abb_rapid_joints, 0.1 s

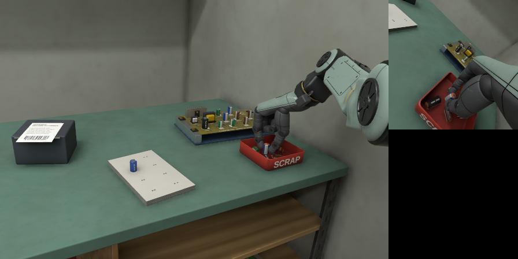R joints 31 -1 94 32 -69 -57, 515 -124 819, 4 2 -100, 93 35 4, 5, tips 19 39 148, 21 73 151, 8 54 76, -14 52 67. Torso joints 761. Camera -141 365 1177, 85 -36 -38, -37 -93 5
MoveAbsJ [30.8,-1.4,93.5,32.3,-68.6,-57.1], vmax, fine, tool0;
g_MoveTo 5.1;
Set_thumb [18.9,38.8,148.5];
Set_index [21.2,72.5,150.7];
Set_middle [8.4,53.6,76.0];
Set_ring [-14.2,52.1,67.3];
Set_torso [760.8];

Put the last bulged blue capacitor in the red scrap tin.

MoveAbsJ [30.8,-1.4,93.5,32.3,-68.4,-57.2], vmax, fine, tool0;
g_MoveTo 11.0;
Set_thumb [18.9,34.3,148.6];
Set_index [20.2,77.6,150.2];
Set_middle [8.4,53.1,78.4];
Set_ring [-14.3,51.1,69.3];
